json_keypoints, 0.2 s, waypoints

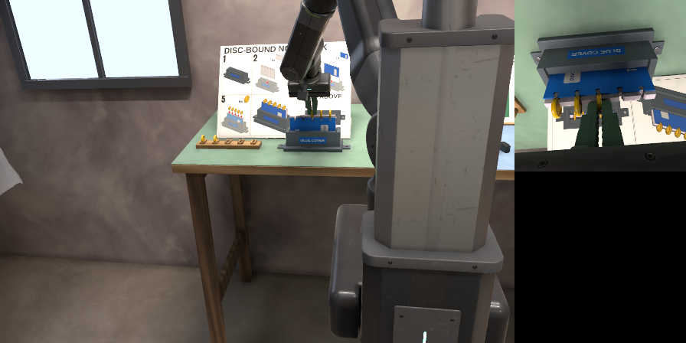R 604 222 117, 48 -1 -88, 0 100 -1, 4. Base. Camera -708 87 551, 88 21 -42, 20 -98 -7
{"arm": {"points": [546.9, 222.9, 222.6, 604.4, 210.3, 117.4, 604.4, 234.0, 117.2]}, "base": [0.0, 0.0, 0.000]}

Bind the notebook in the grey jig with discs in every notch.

{"arm": {"points": [546.8, 223.1, 221.8, 604.4, 212.7, 116.6, 604.4, 232.7, 116.6]}, "base": [0.0, -0.1, 0.000]}
